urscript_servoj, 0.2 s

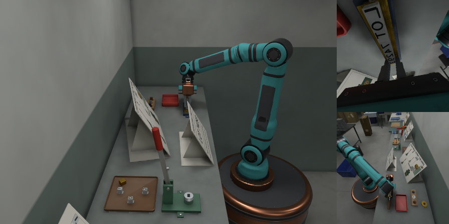R joints 38 -8 122 24 83 -131, 449 -193 52, 3 48 -88, -100 6 0, 17. Base. Camera 600 1356 795, -2 -89 -45, -100 3 -1
servoj([0.6678, -0.1335, 2.1314, 0.4104, 1.4531, -2.2891])
rq_move(217)
set_base([0.000, 0.000, 0.0000])

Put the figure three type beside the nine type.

servoj([0.6652, -0.1349, 2.1329, 0.4044, 1.4473, -2.2857])
rq_move(184)
set_base([0.000, 0.000, -0.0002])
